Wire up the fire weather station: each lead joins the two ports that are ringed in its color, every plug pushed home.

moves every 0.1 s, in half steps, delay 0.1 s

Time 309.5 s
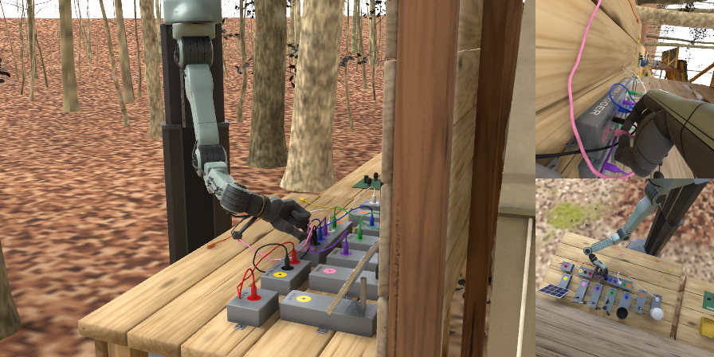C513 R529634649582554479526498596000t522541629i525567632m508554576r486552567e453590713

R503496495
hold
hold
hold
R502506500497502505500
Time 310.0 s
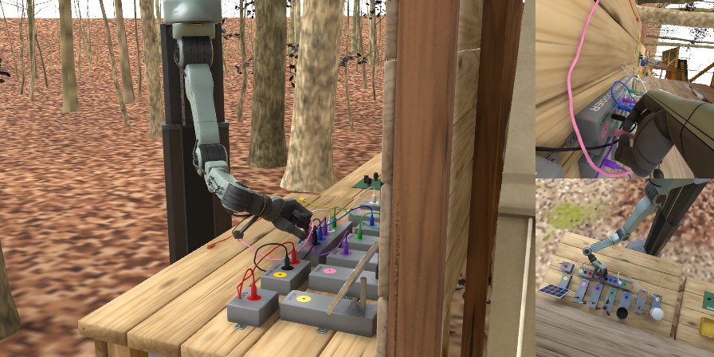C513 R530633648582554479527498596000t522541629i525567632m508554576r486552567e454589712

R502510500497502507500
R489508510
R478502518
hold
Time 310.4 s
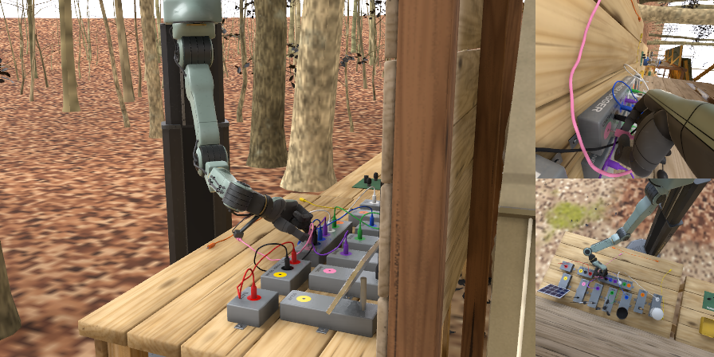C513 R529635649580556477528500596000t522541629i525567632m508554576r486552567e453590713

R500498500
R513496490
R520492485
R516492487
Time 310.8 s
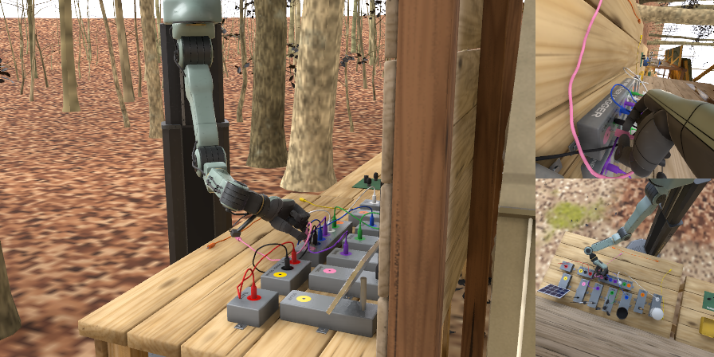C513 R528635650580556477528500596000t522541629i525567632m508554576r486552567e453591714

hold
hold
R498500502498500500500
R500500500
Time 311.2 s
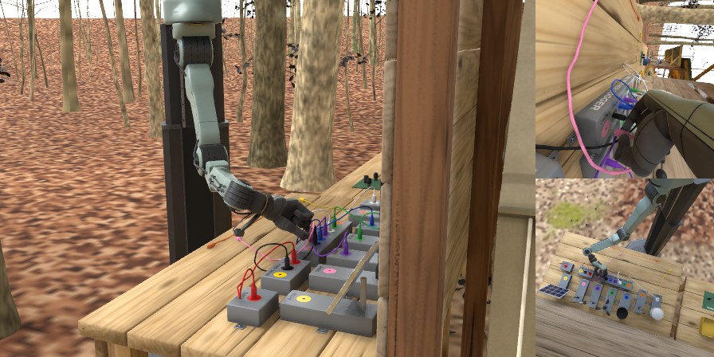C513 R530634648580556477528500596000t522541629i525567632m508554576r486552567e454589712

hold
hold
R498502502501500494500
R498502500502500488500
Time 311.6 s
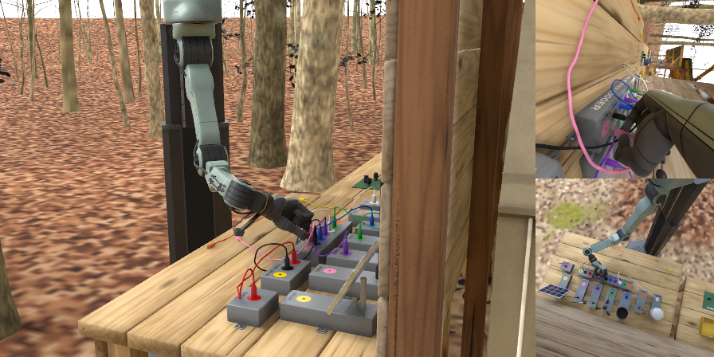C513 R530634648580556477528501596000t522541629i525567632m508554576r486552567e454590712

R498504500
R500506500
R500508500
R500508500
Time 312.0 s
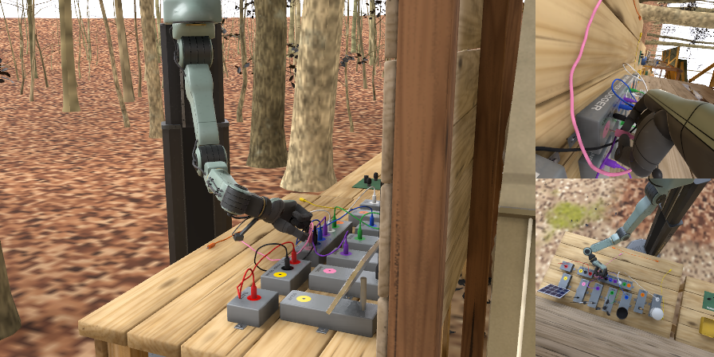C513 R530634648583551477527498596000t522541629i525567632m508554576r486552567e453590712

R500508500
R500510500
hold
hold
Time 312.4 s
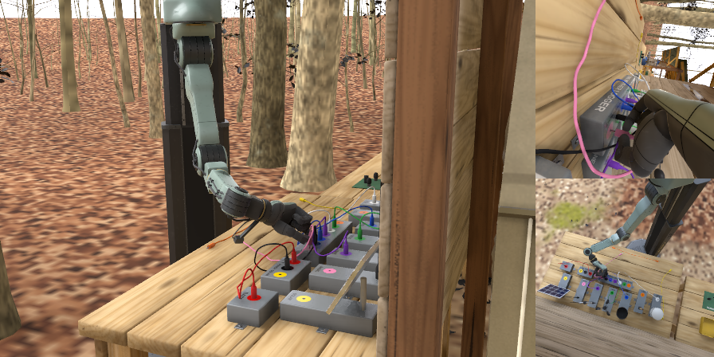C513 R530636648583551477527498596000t522541629i525567632m508554576r486552567e453589712

Rt501507497i501493496
Rt501506498i501494497
hold
R500502500502500500500t501507497i501493496m500500501
R502502498511500506500t501510495i502489494m500500502r500499501
R502504498523500517500t502515493i503485491
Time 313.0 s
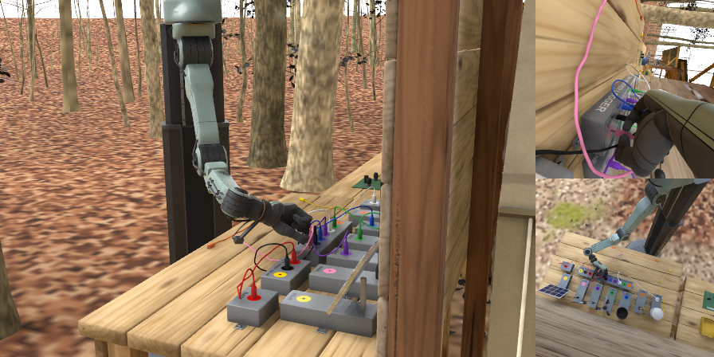C513 R530636648583552477528498596000t522541629i524567632m508554576r486552567e453589712

R504504497530502522500t502516492i503484490m500500499
R504506497532502521500t503515493i503485491r500501499
R502508498520500513500t504517491i502483489
R500508502t504519490i503480487
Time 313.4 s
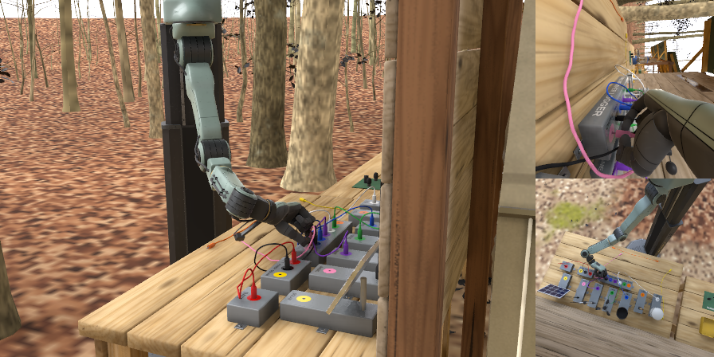C513 R530637648575565488530483594000t520542629i526567632m508554576r486551568e457583704

R501512504502500502500t505522488i505478485
R501518504t506524487i506476483
R500520502t506526485i506474481
R501524504
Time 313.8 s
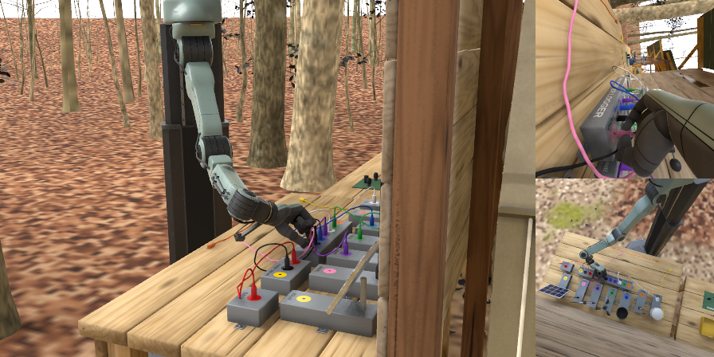C513 R530638647574567490530480593000t519542628i524567632m508554576r486552567e458581701

R501528504
R503530504
hold
R502520502
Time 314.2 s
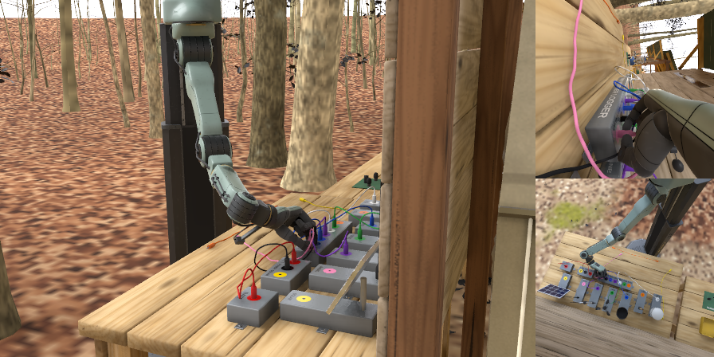C513 R530641648574567491530480593000t518543628i524568633m508554576r486552567e458580701

hold
hold
R500512502t504515493i503484490
R498504502t500501499i500498499
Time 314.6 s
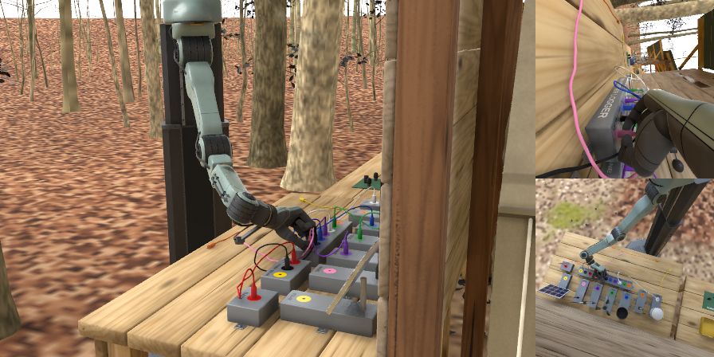C513 R530640648574567491530480593000t518543628i524568633m508554576r486552567e458580701

R498502502t500499500i499500500
R498500500498500498500t501500500
R490494504491500495500t501500500i499500500
R479488507485498492500t500499500i499500500
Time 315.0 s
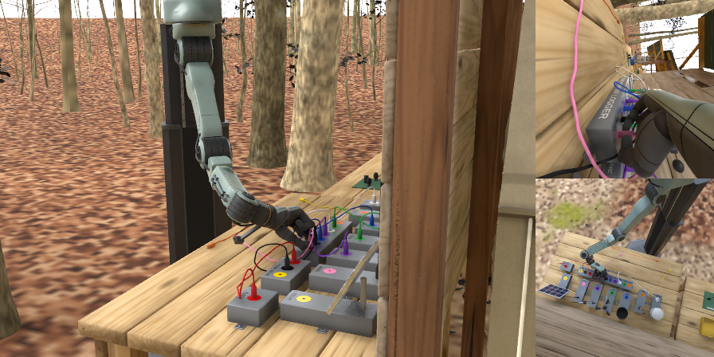C513 R529640648574567490530482594000t518542628i524569633m508554576r486552567e457582702

R465480511480498491500t500496500i499504499
R455472513476498490500t502492501i499509499m500499505r500498504
R442464519478498489500t503490502i499510498m500499507r500497507
R430454521485500492500t503489502i499510498m500500507r500497508
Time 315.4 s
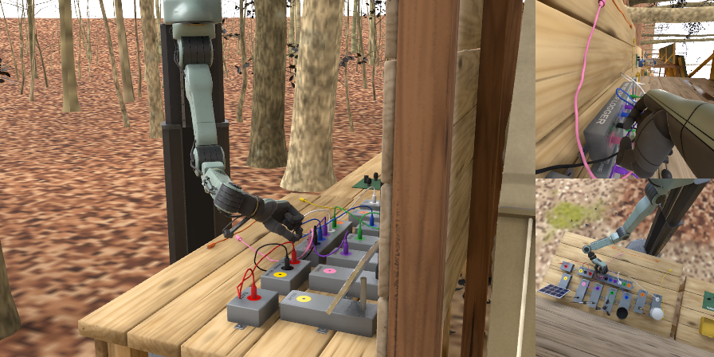C513 R521635650578560480528495596009t519536629i523575632m508553579r487550570e451590712

R445440521489504494500t502489501i499509499m499500507r500499507
R473428518493512495500t500489503i499510499m499500506r500500505
R490424528497516496500t498489509i498510505m500500505r500500503
R496430541497518496500t497490514i497509510
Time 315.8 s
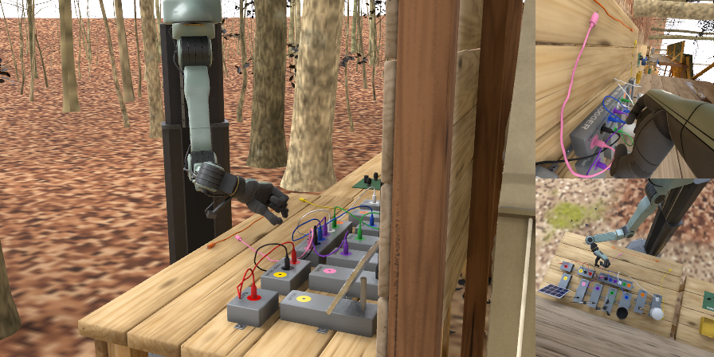C513 R511621654578555471534502594029t521522632i522588631m508553588r487549579e445597724

R496436553497520494500t499492513i498507513
R497446571499520492500t501496509i499502509
R499460587503518491500t501499503i500504505
R501474597511510492500t500502499
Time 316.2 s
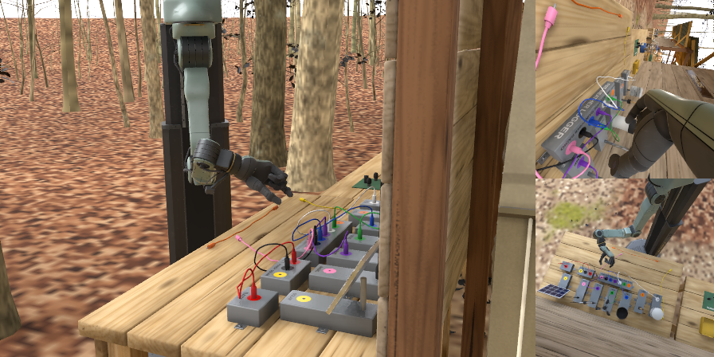C513 R510608667574552458548502588044t520512648i519597645m508553589r487548579e442602740

R503486599517498495500t499501497
R505498596518488499500
R505508596517482503500t500499499
R505514596515480508500
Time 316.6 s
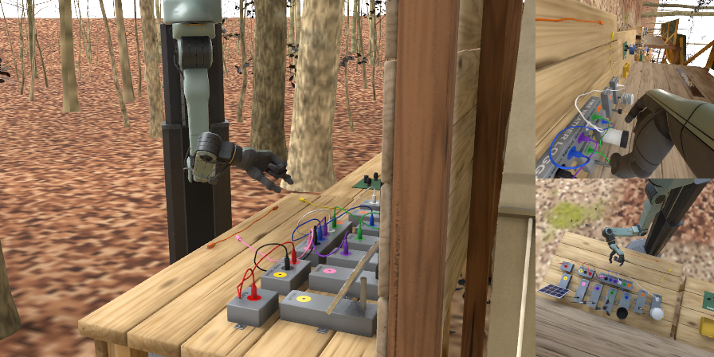C513 R511605689576555465546492588044t519513645i519600646m508553589r487548579e440605756

R507518596514478510500
R507524596514478510500
R507528596512478510500
R508530594510478513500
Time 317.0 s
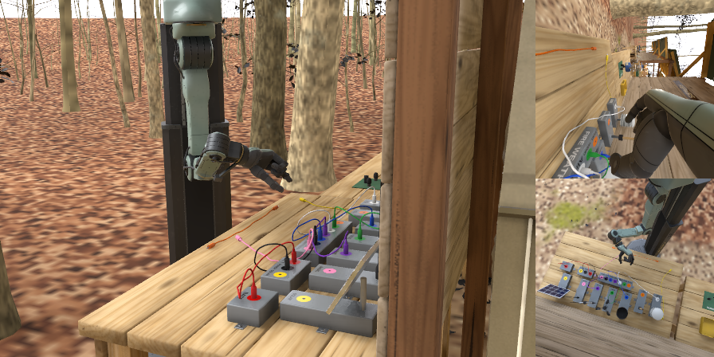C513 R513610711575563482534486593044t519513645i519600646m508553589r487548579e438606766

R508530592510478513500
R508534592510478513500
R508536588508480513500
R507532574506484511500
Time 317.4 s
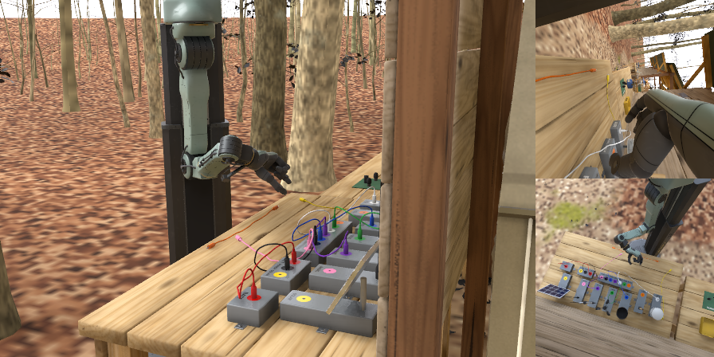C513 R515617732571571498520483596044t519513645i519600646m508553589r487548579e434605773

R506524554505488507500
R502514528
hold
R500500500
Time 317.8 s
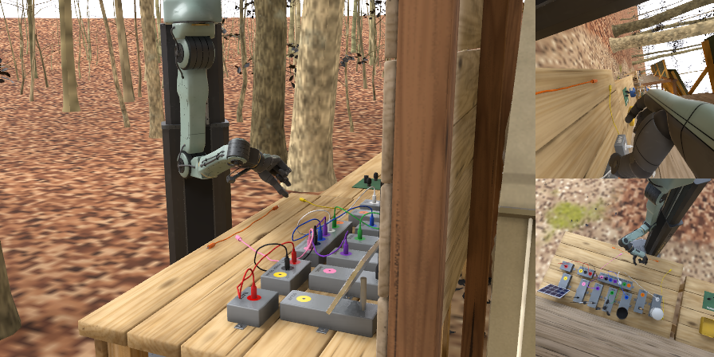C513 R515621742567574504515481597044t519513645i519600646m508553589r487548579e430605777

hold
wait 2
B500500498
B500500491
B500500482
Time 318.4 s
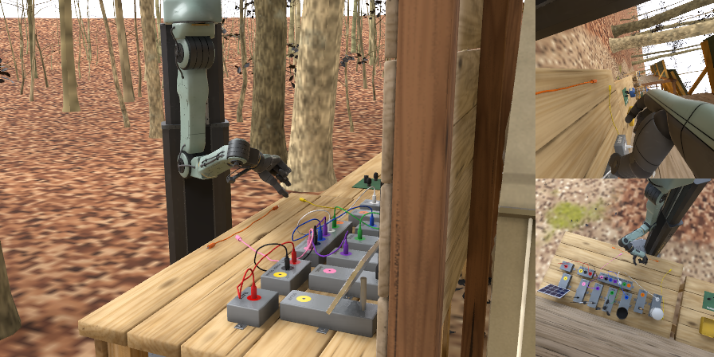C513 R515621742567574504515481597044t519513645i519600646m508553589r487548579e430605777

B500500472
B500500463
B500500455
B500500450
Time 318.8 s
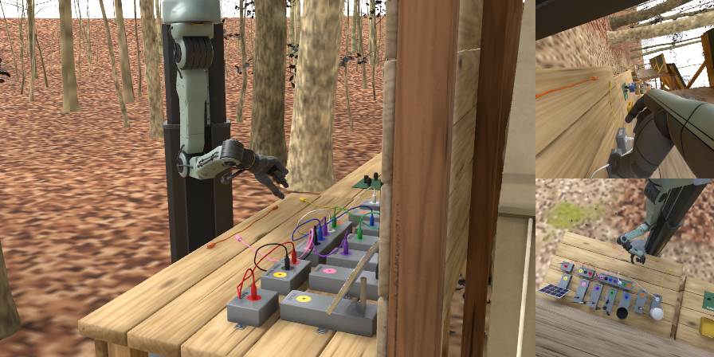C513 R512621735567574499522481596044t519513645i519600646m508553589r487548579e430605777

B500500445
B500500440
B500500437
B500500436
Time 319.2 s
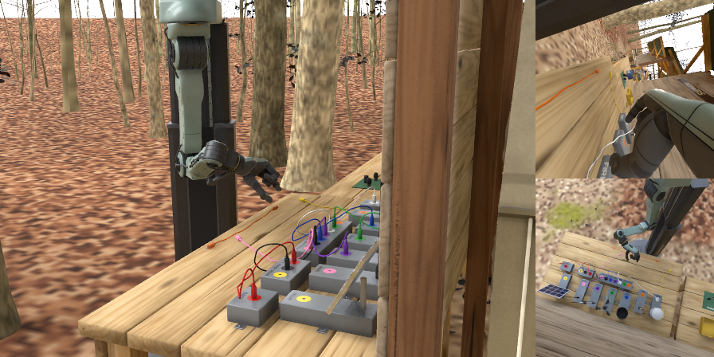C513 R502621723566574488538481591044t519513645i519600646m508553589r487548579e428605778

B500500437
B500500438
B500500441
B500500446
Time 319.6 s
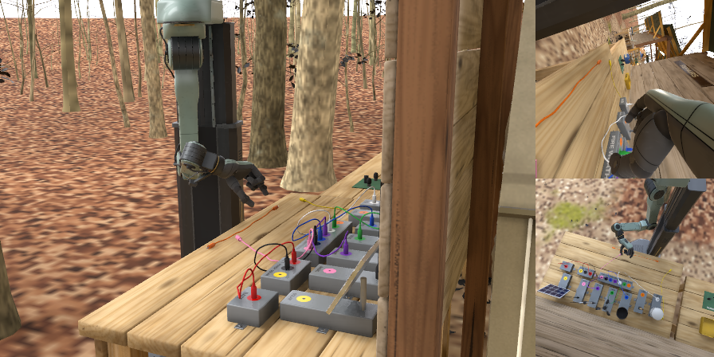C513 R489621711563574475555481581044t519513645i519600646m508553589r487548579e427605779

B500500452
B500500459
B500500467
B500500476
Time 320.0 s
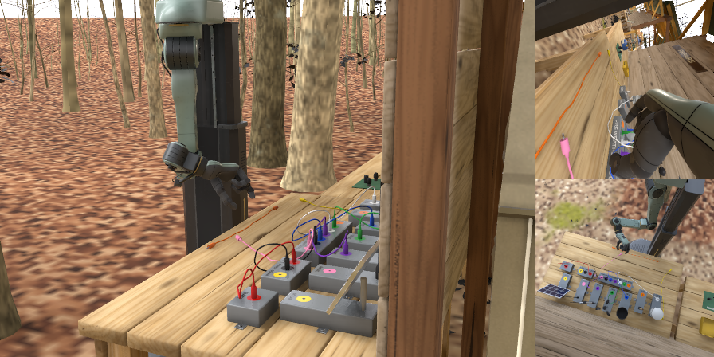C513 R477621704558574466567481572044t519513645i519600646m508553589r487548579e426605781

B500500485
hold
B506500499
B517500500
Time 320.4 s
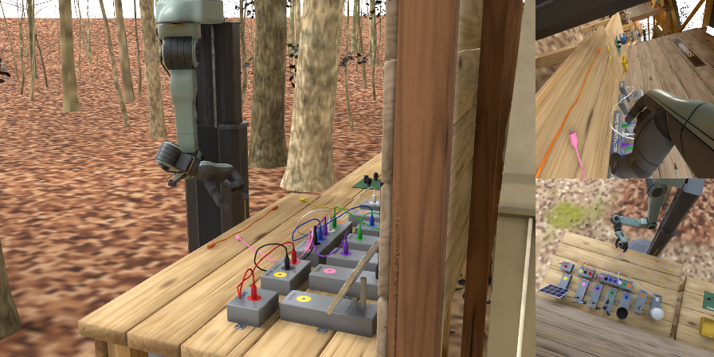C513 R473621702556574463570481569044t519513645i519600646m508553589r487548579e426605781

B528500500
B538500500
B546500500
B552500500
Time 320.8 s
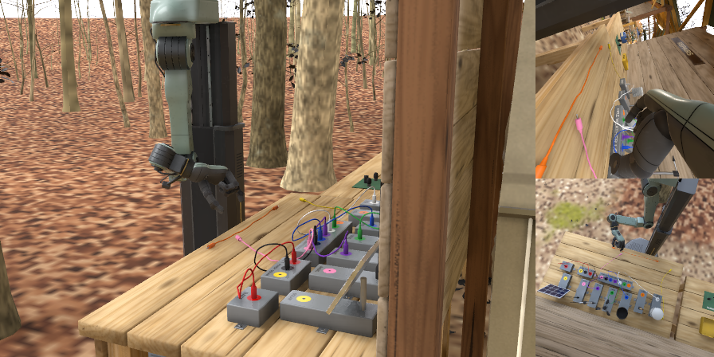C513 R468621692556574463570481569044t519513645i519600646m508553589r487548579e421605771

B555500500
B556500500
B555500500
B550500500
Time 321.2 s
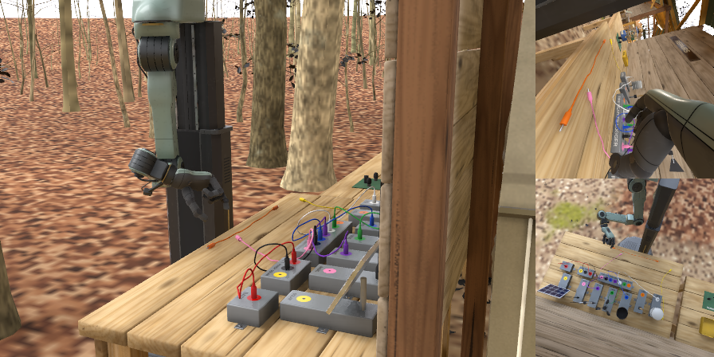C513 R457621671556574463570481569044t519513645i519600646m508553589r487548579e410605750

R502500502 B544500500
B535500500
B525500500
B514500500
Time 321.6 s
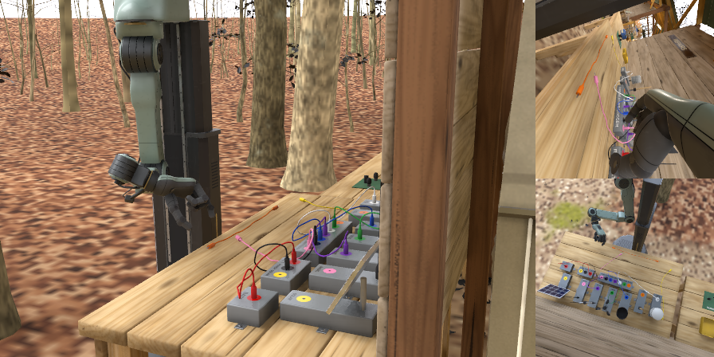C513 R448622653556574463570481569044t519513645i519600646m508553589r487548579e401605732

hold
hold
hold
hold
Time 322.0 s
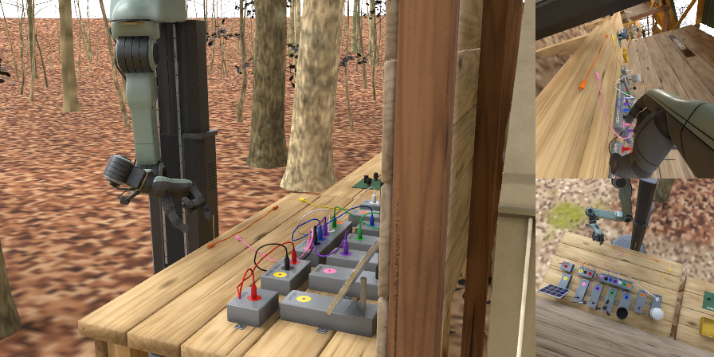C513 R446621650556574463570481569044t519513645i519600646m508553589r487548579e399605729

hold
hold
hold
hold
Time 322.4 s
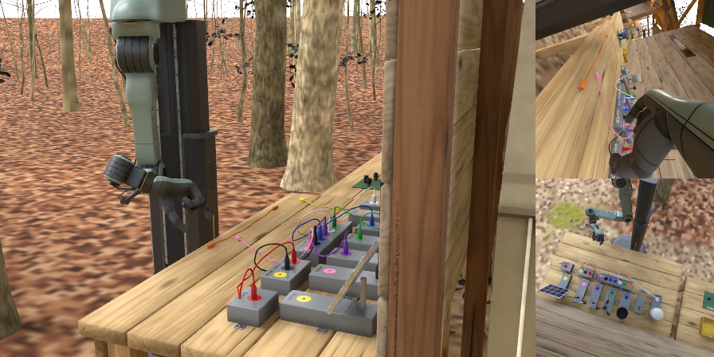C513 R446622650556574463570481569044t519513645i519600646m508553589r487548579e399605729

R511486508507500507500t500503496i500496495
R527472518516502514500t501507488i501493489
R543474532523502521500t502510484i502491485
R555482544530502526500t502510489i502492490
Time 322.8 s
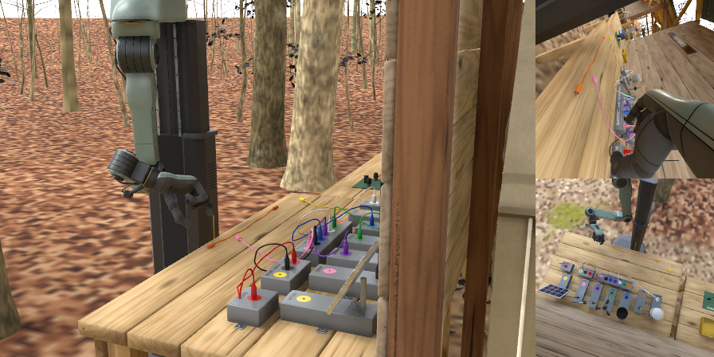C513 R449619652552579467572481567037t520517640i520594640m508553589r487548579e398605728

R561488551533502527500t502510495i502491496
R561496553535502527500t501509499
R559504556535502527500i501495500
R562512559537504529500i500496500
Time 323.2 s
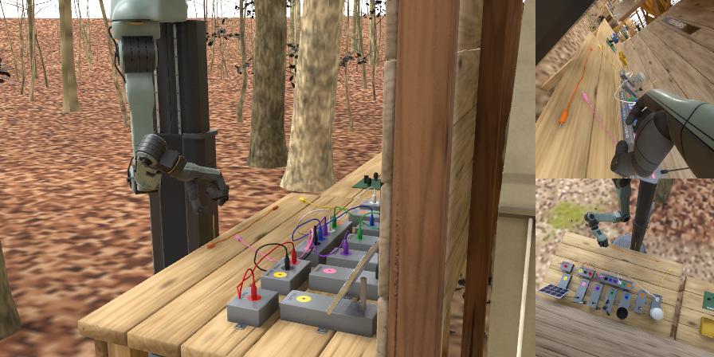C513 R461617663533593487577481561019t522530629i523583631m508553589r487548579e397606721

R564518563539504530500t500500499i500497500
R562526563539502530500t500500499
R558536562539504530500t500498499i500498499
R554546558541504530500t501502499i501496498m500500497r500500498
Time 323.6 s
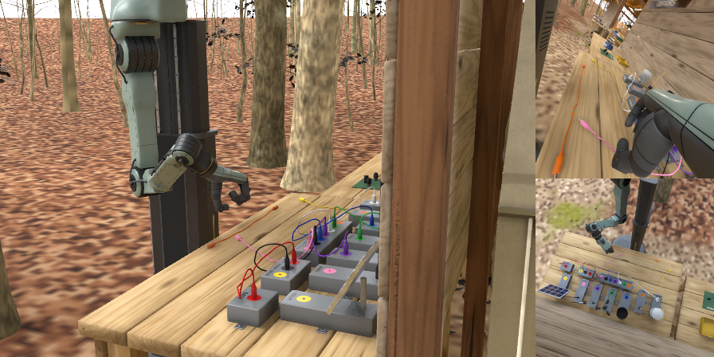C513 R474621678510598514583484554014t522533628i523579631m508553589r487548579e401606713

R546556551541504530500t500499501i500499500m499500500r500500501
R537566543537504531500t500502500i500499500m500499500r500500499
R527568530532504525500t500500501i500502501m500500502r500500501
R517560516525504518500
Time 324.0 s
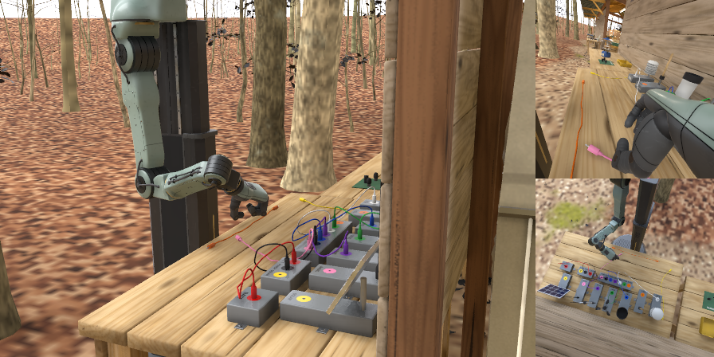C513 R484633690488590542588490547013t522533628i523577630m508552589r487548579e407605707

R505542505516502512500
R500518502
R500504500
hold
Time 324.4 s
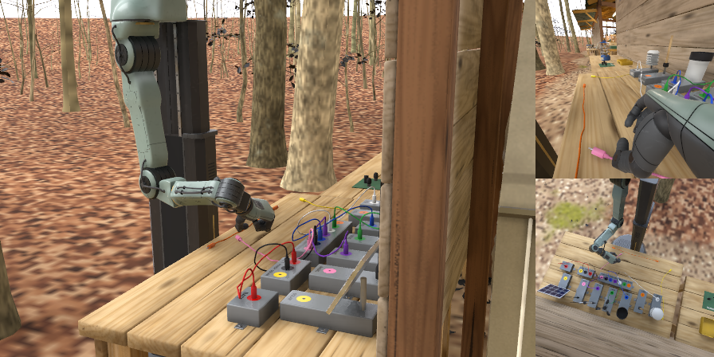C513 R485641693480582554589492545013t523533629i524579630m508553590r487548579e410605704

hold
R491506505
R481514511
R471524519
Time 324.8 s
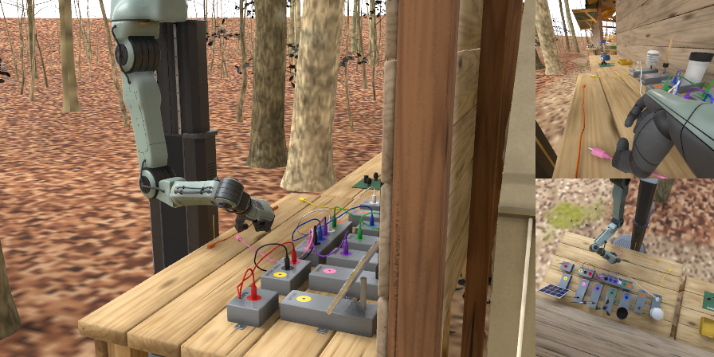C513 R485642693480582554589492545013t523533629i524579630m508553590r487548579e410605705

R463530524
R464534526
R471532523
R482526515
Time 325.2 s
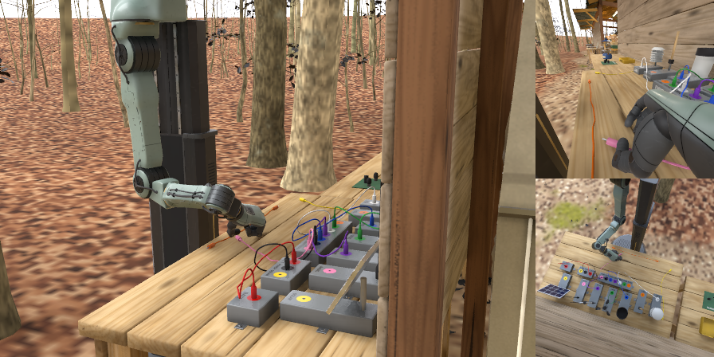C513 R478648698480582554589492545013t523533629i524579630m508553590r487548579e403606711

R491520509
R497516505
R498512502t500502500i500499500
R500506502t500505500i500495500
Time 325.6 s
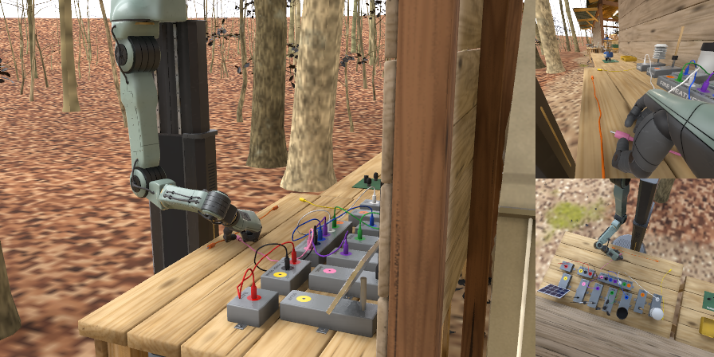C513 R475653701480582554589492545013t523533629i524579630m508553590r487548579e401606713

R500504502
R500502500i500495500
Rt500502500i501495500
Ri501495500
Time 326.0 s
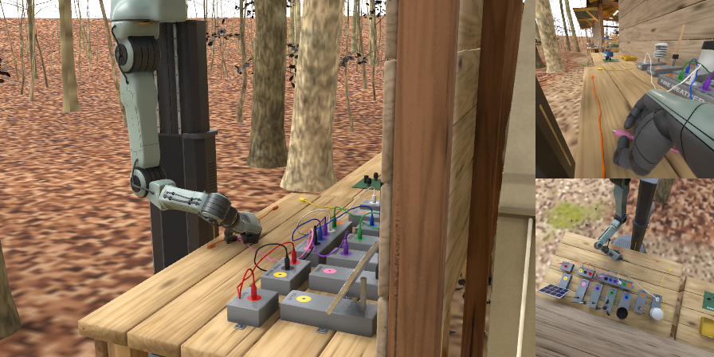C513 R475654701480582554589492545006t523538629i524574630m508553590r487548579e401606713

Rt500502500i501495500
Rt499503500i500495500
Rt499504500i500495500
Rt500501499i500499499
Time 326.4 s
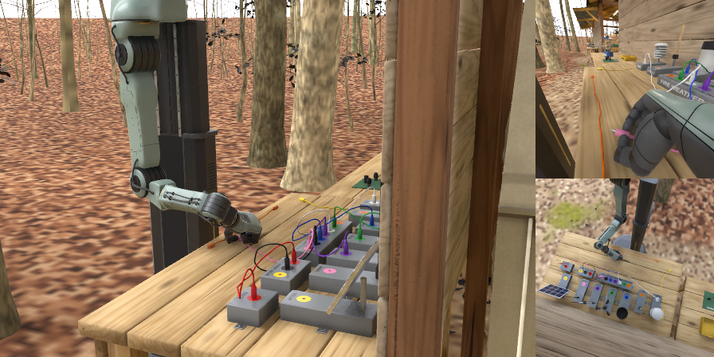C513 R475654701480582554589492545001t522540629i525568631m508553590r487548579e401606713

R500500500t501504497i501496497m500500497r500500498
R500494500t501508496i502492495m500499496r500500496
R500486500t501509496m500500496
R500474500t501510496i502490495m500500496r500500496
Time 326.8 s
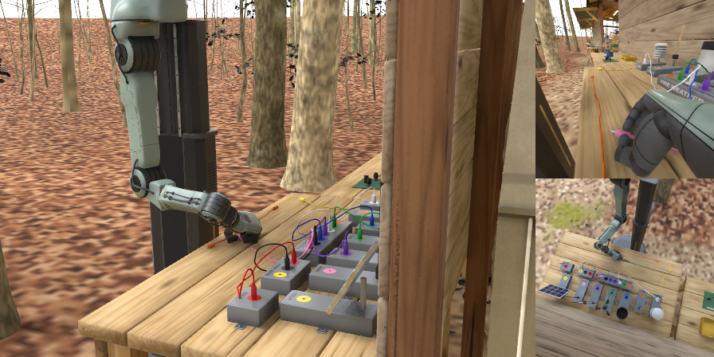C513 R475654701480582554589492545000t522541628i525568631m508553587r487548577e401606713

R500468500t501507497i501493496m500500496r500500497
R500478500t500504498i500495497m500500496r500500497
Rm500500496r500501497
Rm500500496r500501497
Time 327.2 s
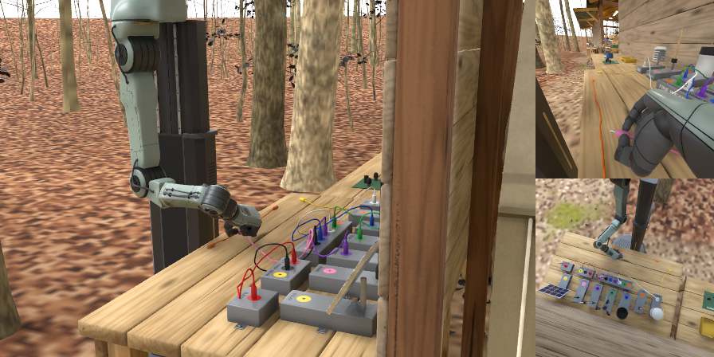C513 R475648701480582554589492545000t522541629i525568631m508553582r487548573e401606713

Rm500500497r500501497
R500496500i501495498m500501497
R503476493498502498500r500501498
R510452484491506497500
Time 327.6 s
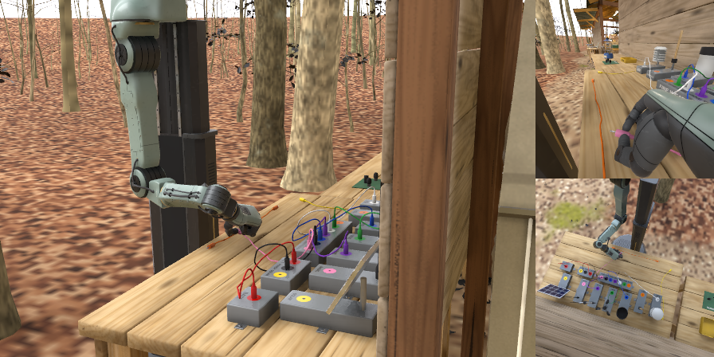C513 R475648701480582554589492545000t522541629i524567631m508553577r487550569e401606713

R518430473483510495500
R525416464477512493500t501506498i501494497r500501499
R530412457472512492500i501493496
R533414452472512490500t501508497
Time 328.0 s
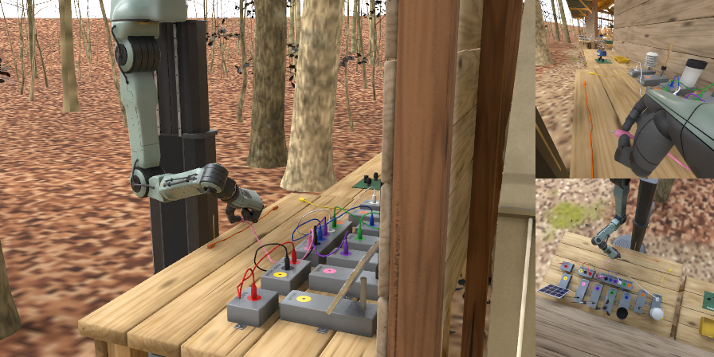C513 R479634695487589545592494539001t522541629i525567631m508554576r487551568e402606713

R536418448474510490500i502492495
R538422446472510492500t501509496i502491495
R540426443472508492500t501510495i502490494
R543428441472508490500t501511495i502489494
